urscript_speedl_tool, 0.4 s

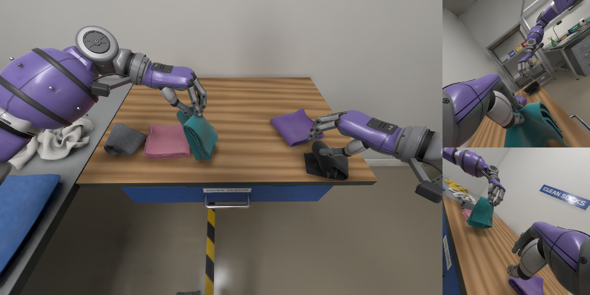R 236 317 279, -31 88 37, -57 -48 67, 26, tips 15 26 124, 21 67 125, 4 68 125, -13 67 122. L -61 278 352, 42 91 0, -91 42 0, 4, tips 15 -32 125, 22 -51 126, 3 -52 126, -13 -47 122. Base. Head 0 50. Camera 1255, 0 76 65, 100 0 0

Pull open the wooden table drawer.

speedl(in_tool([0.000, 0.000, 0.000, 0.00, 0.00, 0.00]), a=5) # right
rq_move(185) # right
set_thumb([0.000, 0.000, 0.000]) # right
set_index([0.000, 0.000, 0.000]) # right
set_middle([0.000, 0.000, 0.000]) # right
set_ring([0.000, 0.000, 0.000]) # right
speedl(in_tool([0.000, 0.000, 0.000, 0.00, 0.00, 0.00]), a=5) # left
rq_move(255) # left
set_thumb([0.000, 0.000, 0.000]) # left
set_index([0.000, 0.000, 0.000]) # left
set_middle([0.000, 0.000, 0.000]) # left
set_ring([0.000, 0.000, 0.000]) # left
set_base([-0.054, 0.000, 0.000])
set_head([0.00, 0.00])
